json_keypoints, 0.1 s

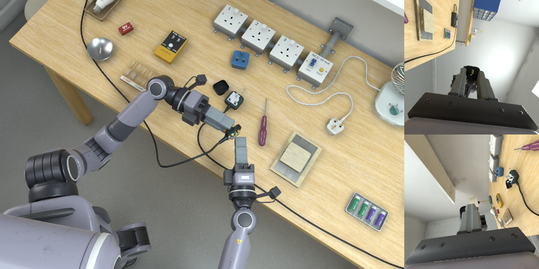R 502 281 208, 20 98 0, -3 1 -100, 0. L 477 327 222, 73 -68 -2, 1 -1 100, 27. Camera 292 -45 1248, 10 33 -94, 98 -21 4
{"right": {"points": [478.7, 163.4, 207.8, 502.7, 280.9, 218.3, 502.0, 281.1, 198.3]}, "left": {"points": [389.1, 408.6, 224.2, 477.5, 326.8, 245.6, 476.9, 327.4, 198.2]}}

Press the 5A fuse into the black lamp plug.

{"right": {"points": [474.1, 171.6, 208.3, 497.7, 289.2, 218.8, 497.0, 289.4, 198.8]}, "left": {"points": [389.3, 407.3, 224.2, 477.1, 325.3, 232.7, 476.9, 325.5, 211.7]}}
